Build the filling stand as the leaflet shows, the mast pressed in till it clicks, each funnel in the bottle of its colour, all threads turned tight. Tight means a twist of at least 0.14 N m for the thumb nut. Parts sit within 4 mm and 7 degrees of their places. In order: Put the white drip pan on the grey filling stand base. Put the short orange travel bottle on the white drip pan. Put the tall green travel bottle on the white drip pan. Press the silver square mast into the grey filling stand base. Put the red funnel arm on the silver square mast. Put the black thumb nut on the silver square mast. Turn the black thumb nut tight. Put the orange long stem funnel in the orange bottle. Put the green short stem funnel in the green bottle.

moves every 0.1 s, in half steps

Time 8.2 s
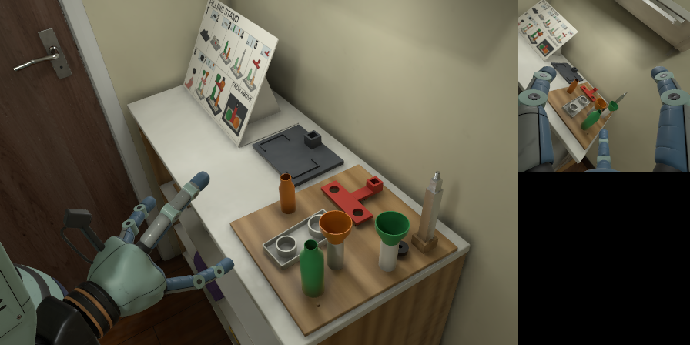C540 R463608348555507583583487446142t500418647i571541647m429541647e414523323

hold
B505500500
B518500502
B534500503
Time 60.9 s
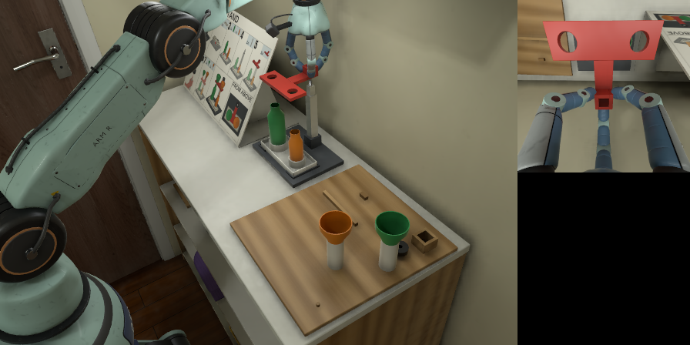C540 R514625476501600500502500600024t500479646i518511646m484509645e452576417

hold
Ri486488492m510494495
R502510499
R501526497
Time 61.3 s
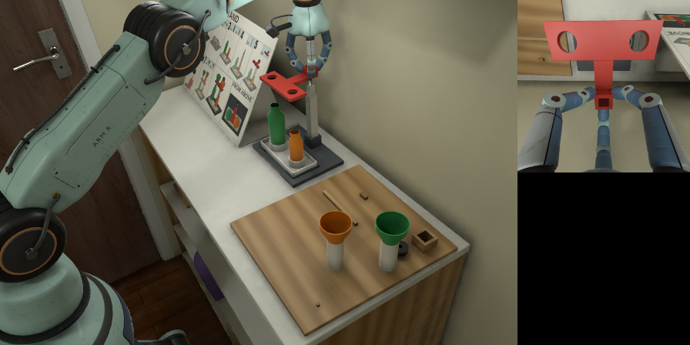C540 R514625476500600500502500600024t500479646i518510646m484509645e452575417

R499538498
R499542498
R499538498
R500530500
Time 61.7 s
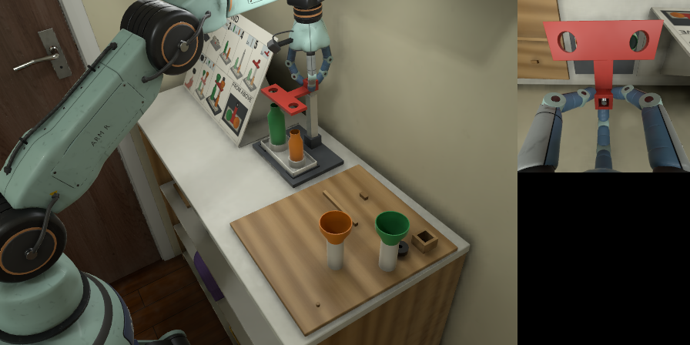C540 R514634476500600500502500600024t500479646i519510646m484509645e451573416

R500520500
hold
R499502498t500508497i491491495m504498499
hold
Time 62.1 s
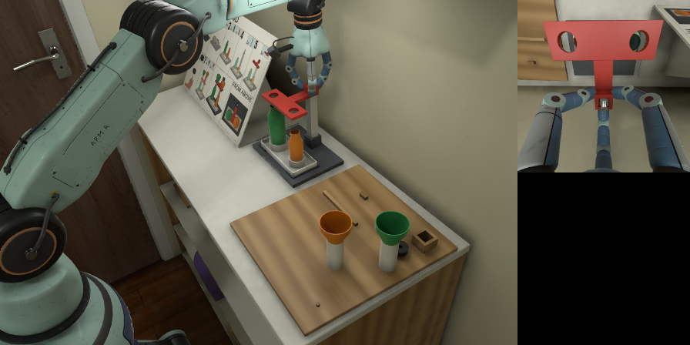C540 R514636476500600500502500600024t500479646i519510646m484509645e451573416

Rt500509496i490490494m505497498
Rt500505498i495495497m503498499
Rt500501500i499500500m501500500
Rt500498500i502501500m498501500
Rt500496500i503501500m496502500
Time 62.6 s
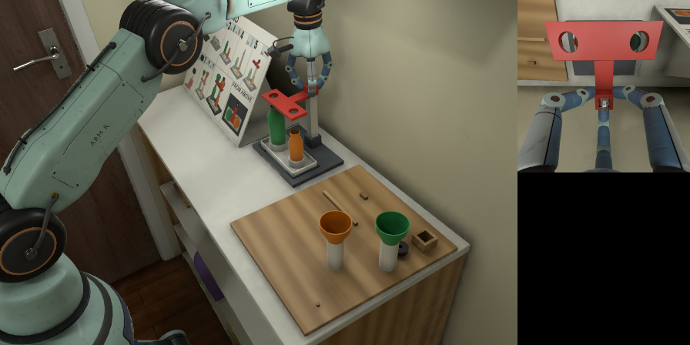C540 R514637476500600500502500600028t500477646i520512646m483510646e451573416

Rt500493500i506503500m492504500
Rt500494500i506503500m492504500
Ri504502500m495503501
Rm497502501
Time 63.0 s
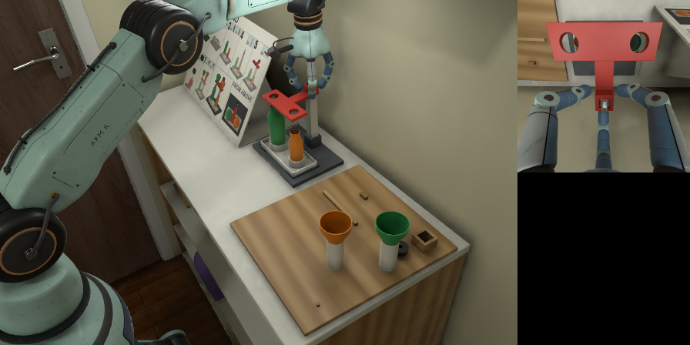C540 R514637476500600500502500600042t500471646i526515646m475514646e451573416

R501490502
R501472502
R501460496506496505500
R502460485516486512500
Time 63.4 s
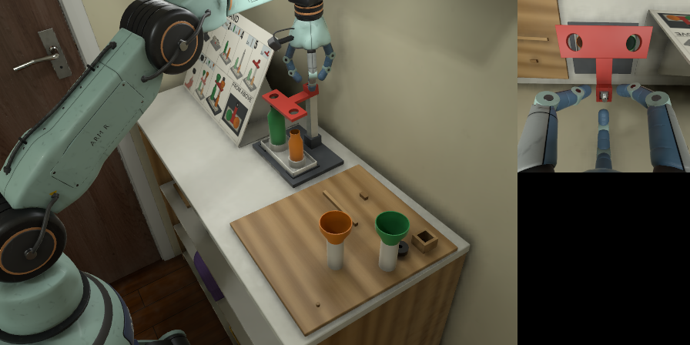C540 R514630476498600503499497600043t500471646i526515646m474515646e451573415

R506472479527478521500
R511488480535472533500
R526510469531470524500
R546536446519476500500
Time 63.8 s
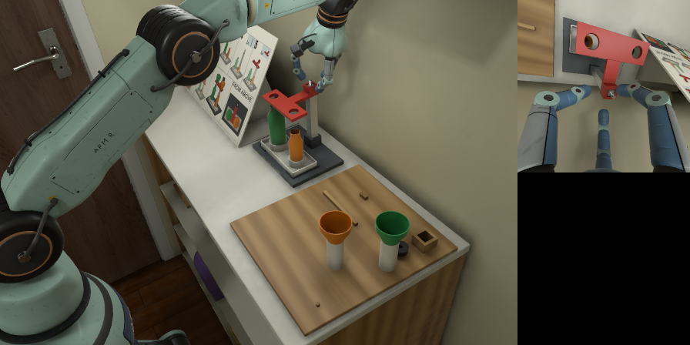C540 R518630469480595522481474595043t500470646i526515646m474515646e458574408

R553546427507482481500
R553546421498486473500
R552544419491488471500
R553540414485490471500
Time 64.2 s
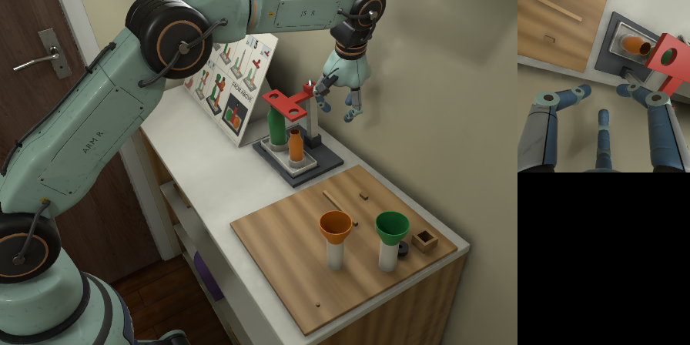C540 R530640452496598519466481592043t500470646i526515646m474515646e458566399

R545534410482498476500
R537530403481506485500
R529530399479506494500
R522534397480498502500
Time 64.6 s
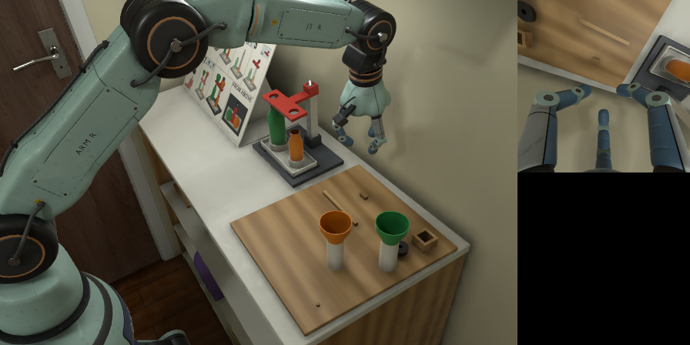C540 R538647430504600505466497594043t500470646i526515646m474515646e458563393

R516536397480486510500
R514534403482476516500
R516534409484470522500
R518536415485470526500
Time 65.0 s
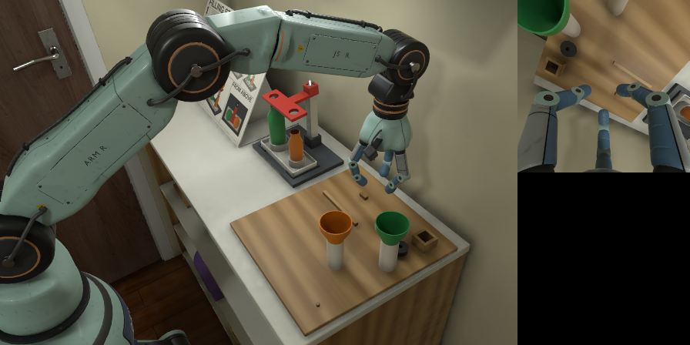C540 R541655408491599492449502586043t500470646i526515646m474515646e466570388

R523540419485474526500
R526550421484476528500
R523554438486482523500
R513554462492490515500
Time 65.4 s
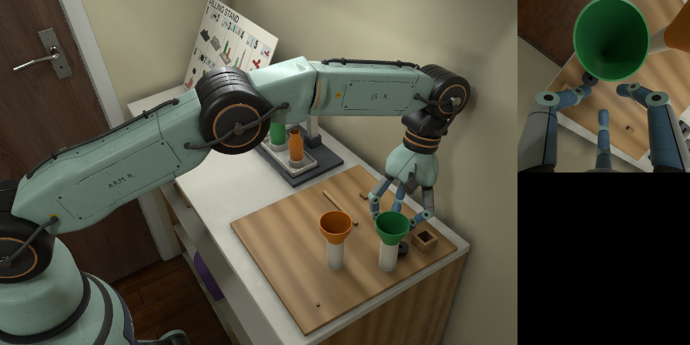C540 R546665392475595480436499577043t500470646i526515646m474515646e477591385

R507540481496496508500
hold
R500504500
hold
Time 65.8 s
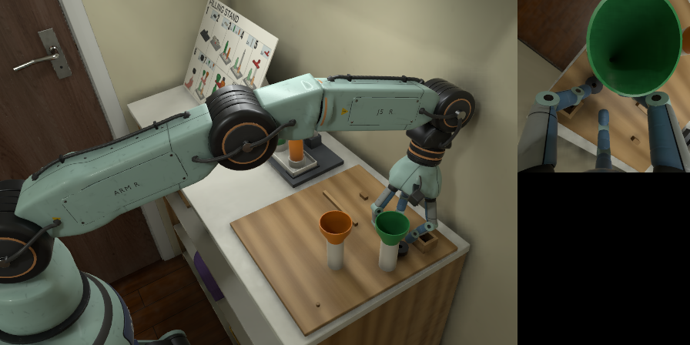C540 R546669391473594478435499576043t500470646i526515646m474515646e479599384

hold
Rt500489501i496498501m504498501
hold
Rt500489501
